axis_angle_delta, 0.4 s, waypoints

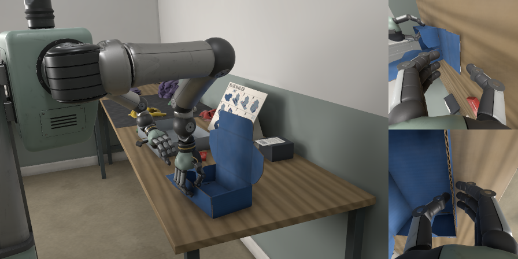R 459 32 870, 6 0 -100, -100 4 -6, 12, tips 0 -15 145, 23 14 147, 0 14 147, -23 14 147. L 520 336 881, 6 -85 -52, 18 52 -83, 52, tips 0 36 145, 23 -34 147, 0 -34 147, -23 -34 147. Base. Camera -84 -971 1425, 47 83 -29, 86 -50 -5

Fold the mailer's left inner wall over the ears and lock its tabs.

right position: 0.0 -0.3 0.7; rotation: 1.00 -0.07 0.00 3.1; gripper: 0.0; thumb: 0.0 0.8 0.0; index: 0.0 -0.8 0.0; middle: 0.0 -0.8 0.0; ring: 0.0 -0.9 0.0
left position: 0.0 0.0 0.0; gripper: 5.3; thumb: 0.0 0.0 0.1; index: 0.0 -0.1 0.0; middle: 0.0 -0.1 0.0; ring: 0.0 -0.1 0.0
base: 0.0 0.0 0.0
